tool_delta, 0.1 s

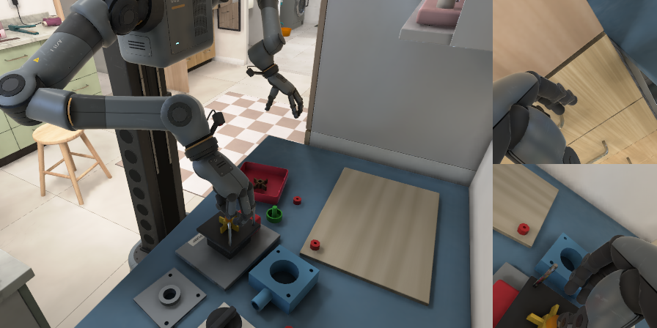R -24 465 515, 0 100 1, 77 1 -64, 21, tips 17 29 124, 25 66 124, 6 65 124, -13 40 65. L 138 534 1153, 0 100 0, -90 1 44, 96, tips 17 13 122, 29 -106 123, 6 -107 125, -18 -107 121. Camera 580, 0 56 83, 100 -1 0

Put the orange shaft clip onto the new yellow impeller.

R500506500499499500501t500499500i500500500m500500501r500500502 L500500500
